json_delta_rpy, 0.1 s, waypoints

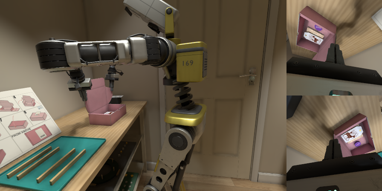R 563 -105 978, 3 17 -98, -99 15 -1, 2. L 490 195 979, 25 -34 -91, 81 59 1, 2. Base. Camera -211 703 1141, 50 -84 -20, -86 -50 -6

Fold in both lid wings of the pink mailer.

{"right": {"position": {"x": -24.7, "y": 10.2, "z": -0.1}, "rotation": {"roll": 0.2, "pitch": 0.3, "yaw": -28.4}, "grip": 0.04}, "left": {"position": {"x": -17.3, "y": -21.3, "z": -1.1}, "rotation": {"roll": -0.1, "pitch": 0.0, "yaw": 28.1}, "grip": 0.04}}
